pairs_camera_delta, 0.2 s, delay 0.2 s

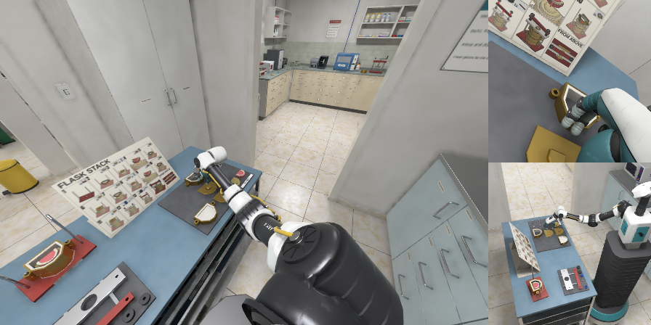R -213 94 856, -2 79 61, -81 -37 46, 42, tips 15 18 125, 24 76 126, 6 74 125, -10 40 66, -21 39 60. Base. Head -51 38. Camera 1558, 0 -79 -62

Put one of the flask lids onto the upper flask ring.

position x=+6 y=+5 z=+22 rotation rx=+0.3 ry=-2.3 rz=-2.4 grip=-6 thumb thumb_x=+0 thumb_y=+3 thumb_z=+0 index index_x=+0 index_y=-3 index_z=+0 middle middle_x=+0 middle_y=-1 middle_z=+0 ring ring_x=+0 ring_y=+0 ring_z=+0 little little_x=+1 little_y=+0 little_z=-1 | base forward=+0 left=+0 turn_left=+0.0
